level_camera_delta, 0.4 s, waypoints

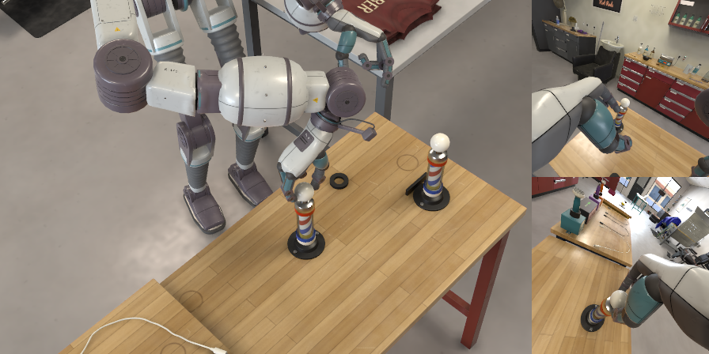R -3 1356 1087, 0 100 1, -87 0 -50, 22, tips 20 28 153, 23 85 155, 9 55 79. L 151 1251 1316, 1 71 -71, -100 0 -1, 39, tips 21 -17 153, 21 -99 155, 9 -54 92. Base. Camera 1565, -5 77 64, 100 6 0

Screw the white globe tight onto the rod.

R501498500500500500501t499499500i500501499m500500500 L501500500500500500501t500500500i500500500m500500499 B500500500
